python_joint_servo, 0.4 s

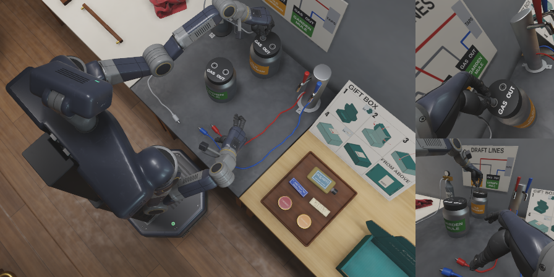R joints 5 -15 30 128 60 -80 -15, 370 -194 192, 22 58 -79, 97 -1 26, 96, tips 15 -12 123, 23 106 124, 6 106 125, -10 40 67, -21 39 60. L joints -17 72 7 31 11 -61 -25, 736 -28 245, 12 -8 -99, -81 57 -14, 2, tips 16 -40 123, 24 -53 125, 7 -60 127, -10 -41 62, -21 -40 57. Torso joints 640. Base. Camera 89 -535 1556, 14 26 -96, 71 -70 -8
right.servo_j([0.086, -0.254, 0.517, 2.229, 1.043, -1.389, -0.262])
right.gripper.move(0.096)
right.move_thumb(0.015, -0.012, 0.123)
right.move_index(0.023, 0.106, 0.124)
right.move_middle(0.006, 0.106, 0.125)
right.move_ring(-0.010, 0.040, 0.067)
right.move_little(-0.021, 0.039, 0.060)
left.servo_j([-0.289, 1.259, 0.116, 0.533, 0.191, -1.058, -0.435])
left.gripper.move(0.002)
left.move_thumb(0.016, -0.040, 0.123)
left.move_index(0.024, -0.053, 0.125)
left.move_middle(0.007, -0.060, 0.127)
left.move_ring(-0.010, -0.041, 0.062)
left.move_little(-0.021, -0.040, 0.057)
torso.move(0.640)
base.move(0.000, 0.000, 0.000)

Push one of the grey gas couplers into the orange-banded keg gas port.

right.servo_j([0.083, -0.243, 0.517, 2.225, 1.036, -1.394, -0.256])
right.move_little(-0.022, 0.039, 0.060)
left.servo_j([-0.286, 1.241, 0.118, 0.495, 0.195, -1.027, -0.450])
left.gripper.move(0.000)
left.move_thumb(0.015, -0.038, 0.124)
left.move_index(0.024, -0.052, 0.125)
left.move_middle(0.006, -0.055, 0.125)
